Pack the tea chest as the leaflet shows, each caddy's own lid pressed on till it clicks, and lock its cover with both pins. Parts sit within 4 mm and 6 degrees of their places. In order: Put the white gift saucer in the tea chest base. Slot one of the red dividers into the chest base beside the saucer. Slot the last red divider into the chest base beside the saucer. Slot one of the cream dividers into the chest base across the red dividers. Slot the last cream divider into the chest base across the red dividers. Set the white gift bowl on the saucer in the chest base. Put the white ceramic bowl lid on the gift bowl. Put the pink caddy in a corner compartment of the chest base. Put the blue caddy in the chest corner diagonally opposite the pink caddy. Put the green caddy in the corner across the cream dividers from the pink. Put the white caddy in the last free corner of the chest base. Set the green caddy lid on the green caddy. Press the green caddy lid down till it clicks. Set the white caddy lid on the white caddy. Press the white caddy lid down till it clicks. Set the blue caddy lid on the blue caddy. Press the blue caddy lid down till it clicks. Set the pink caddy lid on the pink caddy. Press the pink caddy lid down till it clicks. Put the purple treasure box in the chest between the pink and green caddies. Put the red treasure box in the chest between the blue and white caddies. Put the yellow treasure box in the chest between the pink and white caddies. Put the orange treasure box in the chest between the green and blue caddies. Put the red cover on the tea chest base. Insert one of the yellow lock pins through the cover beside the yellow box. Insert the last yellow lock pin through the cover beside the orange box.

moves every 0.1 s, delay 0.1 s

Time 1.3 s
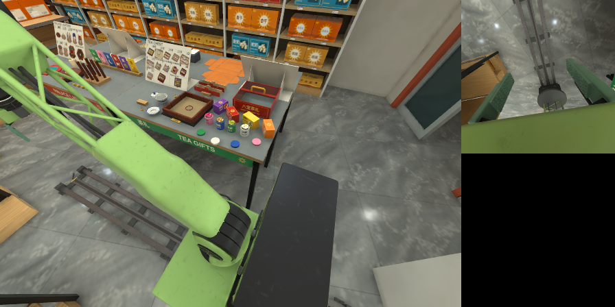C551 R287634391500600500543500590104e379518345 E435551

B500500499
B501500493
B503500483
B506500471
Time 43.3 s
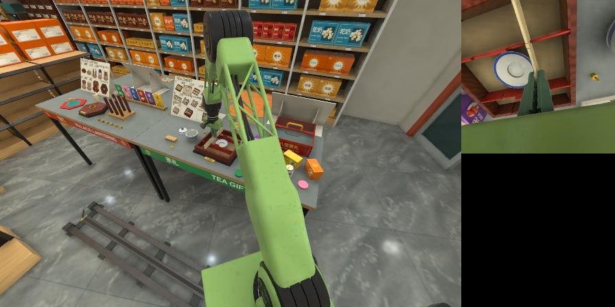C543 R474674469500600500411500546003e498523397 E484543

R500506500
R500506500
R500506500
R500505500
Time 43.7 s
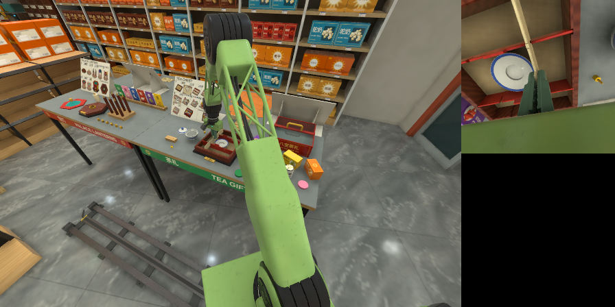C543 R474676469500600500411500546003e498525398 E484543

R500505500
R500505500
R500505500
R500505500
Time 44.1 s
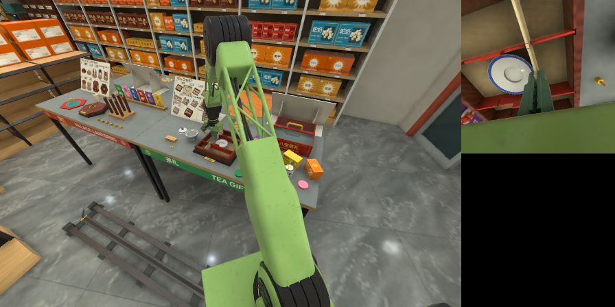C543 R474679469500600500411500546003e497526399 E484543

R500505500
R500504500
hold
R500501500
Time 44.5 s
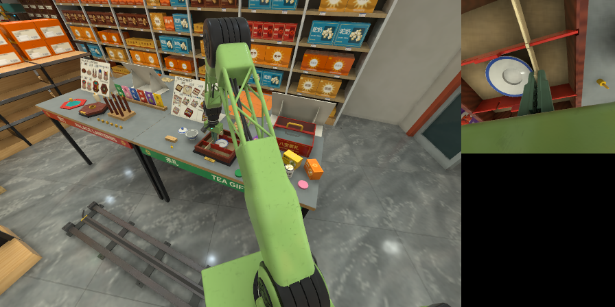C543 R474680469500600500411500546003e497527400 E484543

hold
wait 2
R500500500500500500510
R500500500500500500508
hold
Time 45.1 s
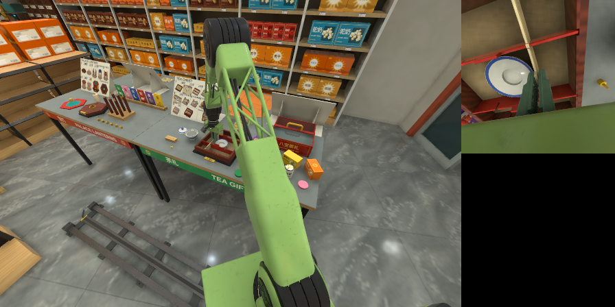C543 R474680469500600500411500546016e497527400 E484543

hold
hold
hold
hold
